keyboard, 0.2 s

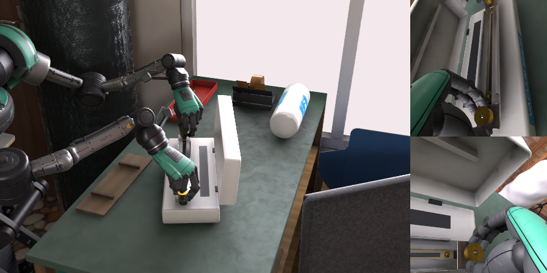R -63 760 1017, -1 100 1, 90 1 -44, 18, tips 14 29 124, 24 63 126, 6 62 125, -10 41 58, -21 41 52. L -69 759 1329, -1 100 0, -46 -1 89, 19, tips 16 -29 124, 24 -64 126, 5 -62 125, -9 -41 58, -21 -40 53. Base. Camera 847, 0 50 86, 100 1 0

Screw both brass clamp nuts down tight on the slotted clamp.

R> r1 e23 x14 L> e23 x15 ring -1 -1 0
